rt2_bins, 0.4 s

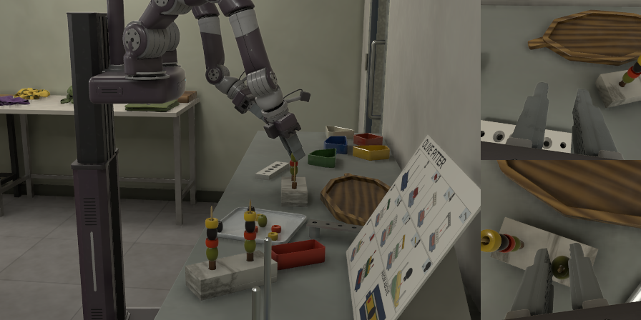R 481 -375 998, 43 19 -88, 41 -91 0, 20. L 427 -104 1050, 74 -35 -57, -44 -90 -1, 28. Base. Camera 310 -1877 1347, 1 97 -24, 100 -1 0

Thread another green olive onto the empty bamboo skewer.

0 128 128 93 128 128 128 204 128 128 128 128 128 128 180 128 128 128
